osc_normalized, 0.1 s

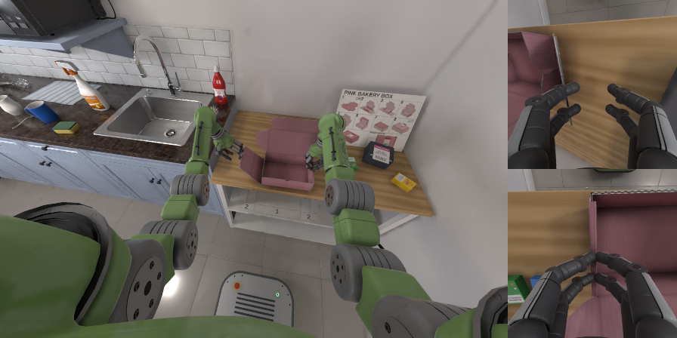R 662 -187 885, 2 -1 -100, -1 100 -1, 0, tips 19 -2 145, 18 11 146, -18 9 145, -18 -5 146. L 655 204 896, 11 -39 -92, 2 92 -39, 40, tips 18 29 146, 18 -27 146, -18 -26 145, -18 30 146. Base. Camera 104 15 1536, 60 10 -80, 17 -99 0

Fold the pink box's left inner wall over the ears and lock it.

[0.000, 0.000, 0.000, 0.000, 0.000, 0.000, 1.00, 0.000, 0.010, -0.008, 0.000, -0.009, -0.008, 0.000, -0.013, -0.007, 0.000, 0.009, -0.006, 0.003, -0.094, 0.021, -0.060, -0.002, -0.004, 0.30, 0.000, 0.000, 0.000, 0.000, 0.000, 0.000, 0.000, -0.007, 0.004, 0.000, 0.000, 0.000, 0.000, 0.000, 0.000]
